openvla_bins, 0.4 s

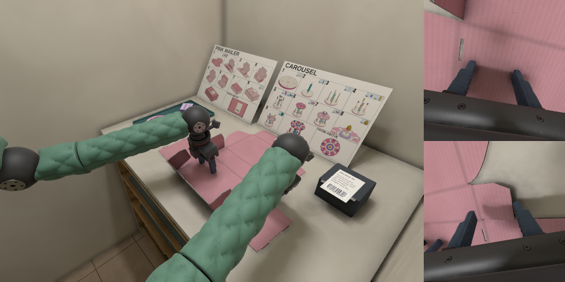R 187 143 735, 0 57 82, 60 66 -45, 61. L -16 89 857, 16 74 66, 62 45 -65, 60. Base. Camera 589, -3 -81 -58

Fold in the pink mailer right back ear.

118 101 126 123 118 133 138 128 128 128 128 128 128 138 128 128 128
